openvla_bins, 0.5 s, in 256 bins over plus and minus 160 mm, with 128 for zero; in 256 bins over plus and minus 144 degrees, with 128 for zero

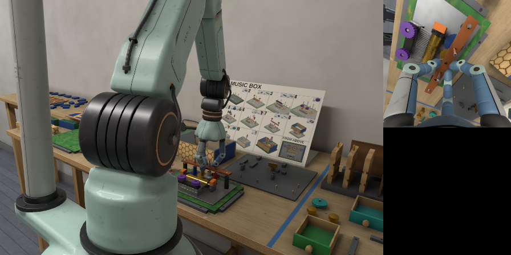R 50 119 942, -8 96 25, 61 -15 77, 15, tips 0 -22 147, 11 6 144, -8 7 145. Base. Camera 466, 1 -95 -30

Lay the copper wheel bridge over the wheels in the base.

128 134 129 128 128 128 0 128 128 128 128 128 128 128 128 128 128 128 128
